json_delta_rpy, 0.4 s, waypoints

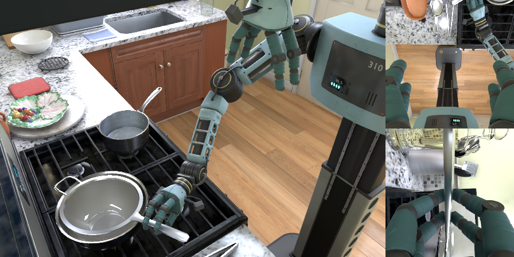R 692 -116 165, 90 44 0, 2 -4 100, 1, tips 18 -9 130, 19 8 130, -19 6 130, -19 -9 131. L 476 -15 603, 0 0 -100, 0 -100 0, 112, tips 19 66 131, 19 -66 131, -19 -66 131, -19 66 131. Camera 892 365 874, -45 -66 -61, -83 56 0

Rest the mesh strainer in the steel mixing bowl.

{"right": {"position": {"x": -0.4, "y": -0.6, "z": -2.2}, "rotation": {"roll": 0.0, "pitch": 0.0, "yaw": -0.5}, "grip": 0.00, "thumb": {"thumb_x": -0.8, "thumb_y": 23.2, "thumb_z": -12.4}, "index": {"index_x": 1.0, "index_y": -39.1, "index_z": -31.2}, "middle": {"middle_x": 0.0, "middle_y": -34.7, "middle_z": -26.3}, "ring": {"ring_x": 0.0, "ring_y": 42.5, "ring_z": -39.7}}, "left": {"position": {"x": 0.1, "y": 0.2, "z": 0.0}, "rotation": {"roll": -0.1, "pitch": 0.0, "yaw": 0.0}}}
